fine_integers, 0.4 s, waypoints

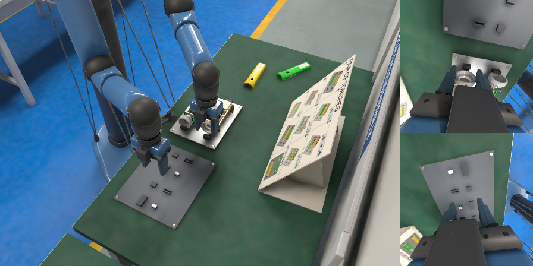R 481 -381 100, 0 0 -100, -100 -10 0, 50. L 509 -151 63, 0 0 -100, -99 -10 0, 47. Base. Camera 943 -802 940, -38 54 -75, 83 56 -2
48127,-38069,10041,-23255,21107,14,5037,50913,-15114,6334,23323,-21027,55,4709,0,0,0

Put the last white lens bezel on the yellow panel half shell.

48223,-38074,10138,-23140,21170,-49,5037,50855,-14670,5334,23249,-21101,65,4128,-32,14,0
